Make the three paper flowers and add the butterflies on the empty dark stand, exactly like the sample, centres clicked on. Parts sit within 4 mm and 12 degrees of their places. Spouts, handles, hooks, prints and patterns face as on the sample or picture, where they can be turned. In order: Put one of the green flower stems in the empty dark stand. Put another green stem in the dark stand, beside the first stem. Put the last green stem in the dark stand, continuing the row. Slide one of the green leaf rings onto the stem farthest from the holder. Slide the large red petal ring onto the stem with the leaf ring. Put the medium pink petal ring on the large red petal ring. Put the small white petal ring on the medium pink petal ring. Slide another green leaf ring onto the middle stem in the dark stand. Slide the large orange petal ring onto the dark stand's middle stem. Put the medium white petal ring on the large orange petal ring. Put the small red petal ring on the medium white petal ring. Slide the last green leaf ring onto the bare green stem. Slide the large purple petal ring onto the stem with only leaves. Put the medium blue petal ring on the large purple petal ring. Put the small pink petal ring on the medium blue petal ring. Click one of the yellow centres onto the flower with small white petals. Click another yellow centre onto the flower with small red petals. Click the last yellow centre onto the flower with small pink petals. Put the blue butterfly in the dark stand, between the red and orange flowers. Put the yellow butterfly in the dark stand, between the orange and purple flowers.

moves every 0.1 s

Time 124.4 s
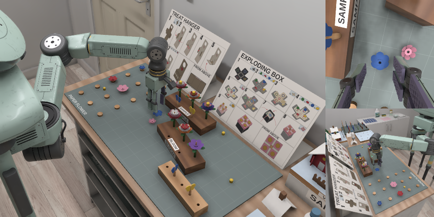C540 R495724521500600500433500425044e405668526

R500501500
R500506500
R500512500
R500515500
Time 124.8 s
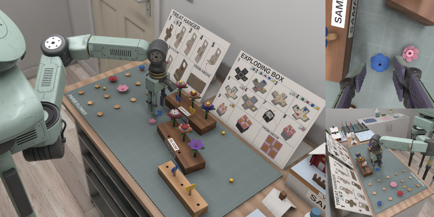C540 R495727521500600500433500426044e405669526

R500515500
R500513500
R500509500
R500504500
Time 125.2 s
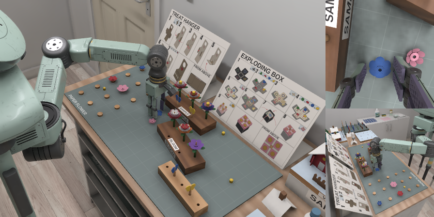C540 R495732521500600500433500426044e405671527

hold
hold
R500500500500500500488
hold
hold
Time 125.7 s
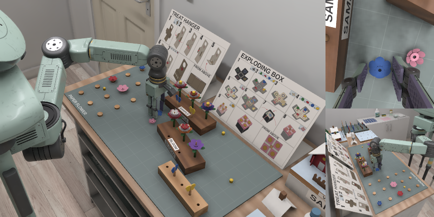C540 R495732521500600500433500426038e405671527

hold
hold
R500497500
R500493500
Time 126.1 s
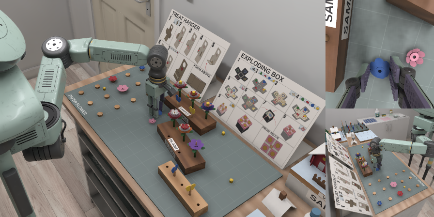C540 R495732521500600500433500426032e405671527

R500489500
R500486500
R500486500
R500490500
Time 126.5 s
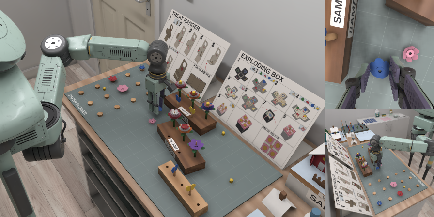C540 R495726521500600500433500426032e405669526

R500495500
R500498500
hold
hold
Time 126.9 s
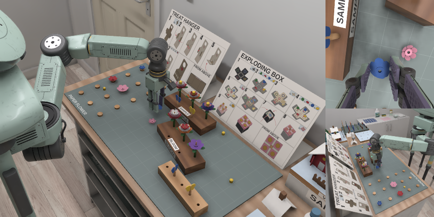C540 R495725521500600500433500426032e405668526

R499493496495501496500
R498487491489503491500
R495487485486503489500
R494491479485503488500
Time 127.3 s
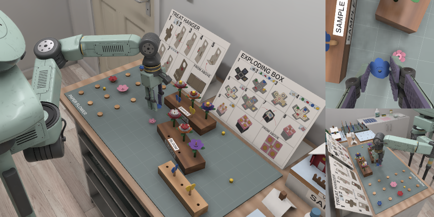C540 R494720517512598485430497428032e398672527

R493495475485504488500
R493497475485504488500
R492499475484504488500
R492500476484504488500
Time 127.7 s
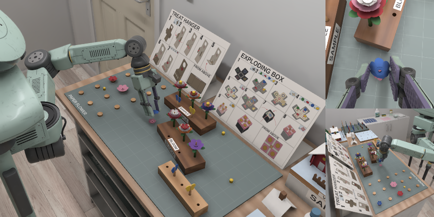C540 R491719506527589464426495433032e387685527

R493502476485504488500
R493502476485504488500
R493502476484504488500
R492503476484504488500
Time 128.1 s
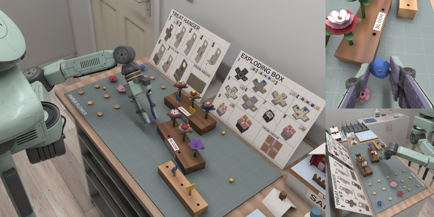C540 R488720496539573444421495438032e379702525

R492504476485503488500
R492504476485503488500
R492504476485504488500
R492506477485504488500
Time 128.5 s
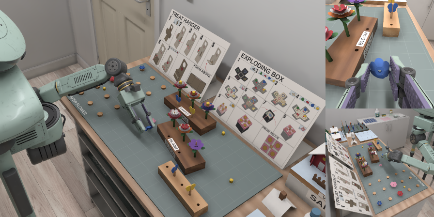C540 R484722486547551428418497443032e373722518

R493508478485504488500
R494510480485504489500
R495512484486504490500
R496513489489503491500
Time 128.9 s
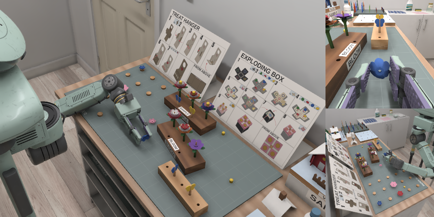C540 R482726478550528418415500448032e371742508

R498508495494502495500
R500500501500500500500
hold
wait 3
R500500501500500500500
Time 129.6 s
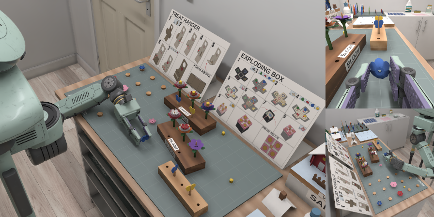C540 R482726478550528418415500448032e370743506

Re496492503
Re494487505
Re494486505
R500500500
